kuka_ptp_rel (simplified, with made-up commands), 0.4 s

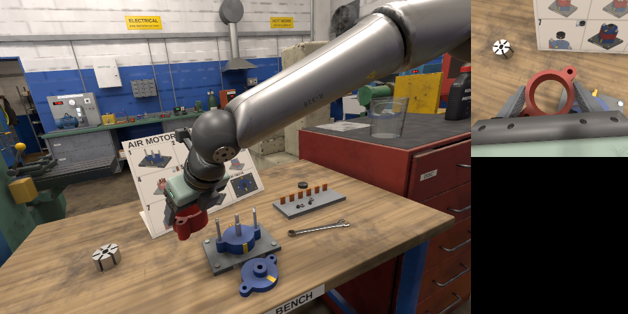R joints 33 39 21 77 126 -44 68, 689 -324 142, 36 -52 -78, -82 -57 0, 77. Torso joints 465. Base. Camera 623 102 377, -11 -95 -29, -98 15 -11

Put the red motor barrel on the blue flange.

PTP_REL {A1 -4.16, A2 0.24, A3 -4.78, A4 -1.51, A5 0.48, A6 -9.31, A7 13.40}
GRIP(67.2)
